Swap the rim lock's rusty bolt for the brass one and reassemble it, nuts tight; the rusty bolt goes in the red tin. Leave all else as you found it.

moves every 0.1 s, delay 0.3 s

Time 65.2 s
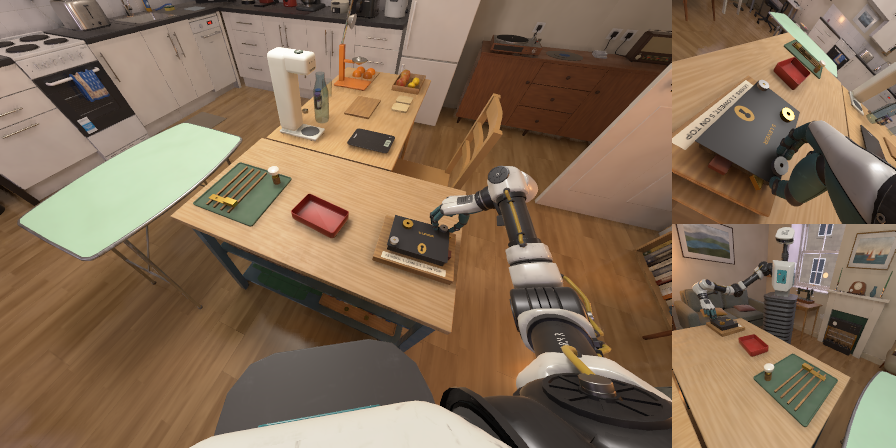C552 R595647360501600499411501546033t515523624i524571626m506570625r490541562l478540555e599604275 E492549

R499498499501551500500
R499499499500553500500
R499499500500556500500
R499499500500559499500
R499498500500561499500
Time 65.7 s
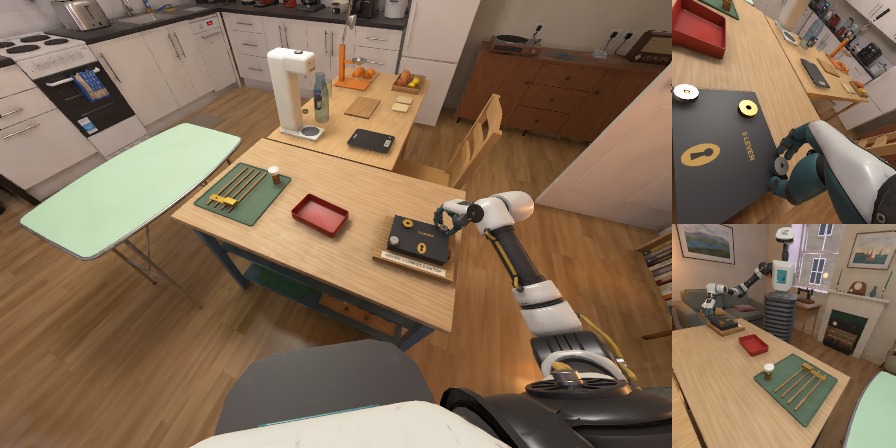C552 R594646360500600499466501594033t515523624i524571626m506570625r490540566l479539559e602610258 E492549

R498499500499564499500
R499499499499565499500
R498499499499567499500
R498499499499567499500t500505500i500494500m500496501
R498498500499568500500
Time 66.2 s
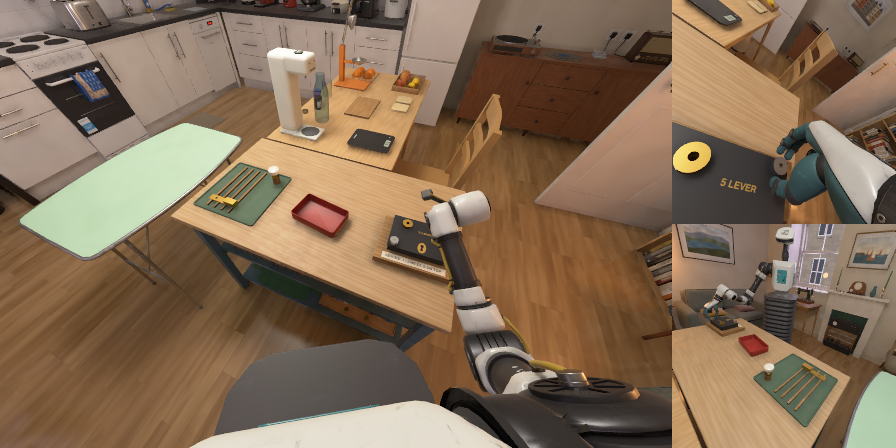C552 R595646360499600501556500583033t515523624i524571626m506570625r490540566l479539559e577624265 E492549

R498498499499560500500t500505500i500494500m500495500
R499497498499538499500t500504500i500494500m500494500
R499498498t500499500i500494500m500494500
Rt500501499i499498499m500499499
R498498498500493501500t501508498i499498499m500498498r500500499l500500499
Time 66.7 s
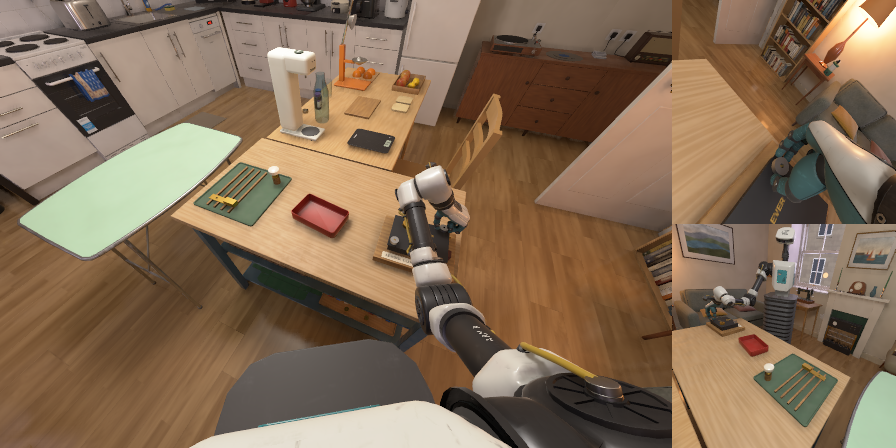C552 R595646360500600501599501488025t515527624i524566626m506567626r490540566l479539559e559616287 E492549

R498498499500471501500t501514496i499496498m500496497r500500497l501500497
R499498499500449500500t501515496i499493498m499494497
R499498498500436500500t500511498r500500497l501501497
R499498498500433500500t500512497m500494498r500500497
R500498499500434500500i499492498l500500498
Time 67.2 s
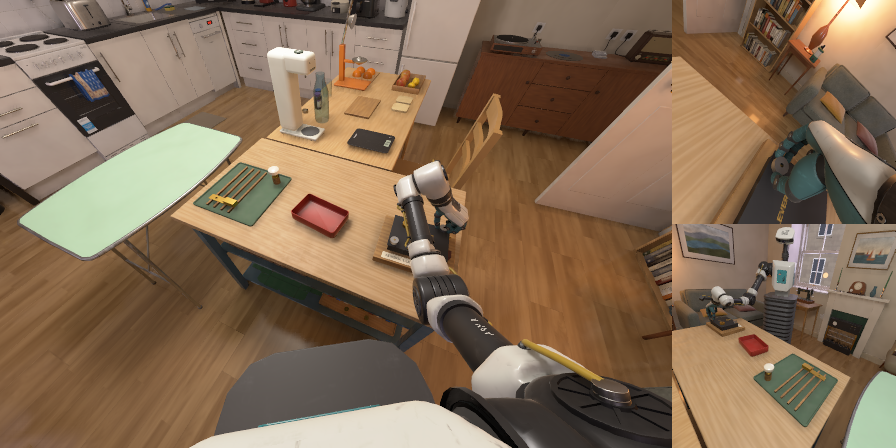C552 R595646360500600500598500479019t516529624i524563626m506564625r490540565l479539558e558616287 E492549

R500498499500434500500t499513496r500500497l500500498
R499498499500436500500m500494498l500500498
R499498499501438501500r500501497l500501498
R499498499501441501500
R499498499500442501500
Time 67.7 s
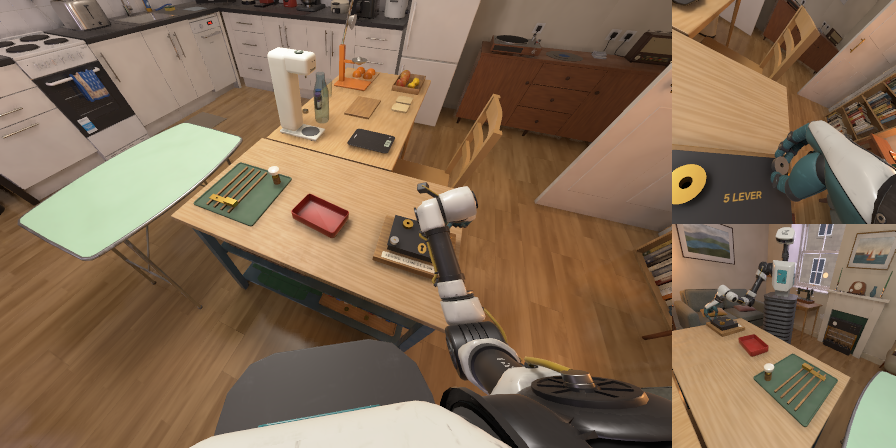C552 R595646360500600499566501575019t516529624i524562626m506564625r490540560l479540554e576624266 E492549

R499498499500446501500r500501498l500501498
R499498500500449501500
R500498500500450501500
R500498500500450501500t502513497r499502499
R500498499500450501500
